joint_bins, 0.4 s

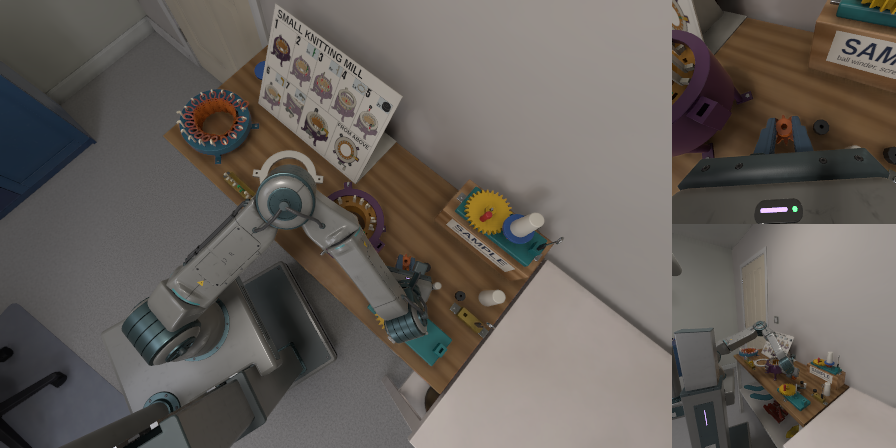R joints 75 64 -64 108 -76 -89 -136, -73 -539 58, 49 -49 -72, -71 -70 0, 22. Torso joints 484. Base. Camera -108 -324 937, 24 -12 -96, -51 -86 -2

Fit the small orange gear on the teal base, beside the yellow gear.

122 113 115 153 142 150 157 0 128 128 128 128
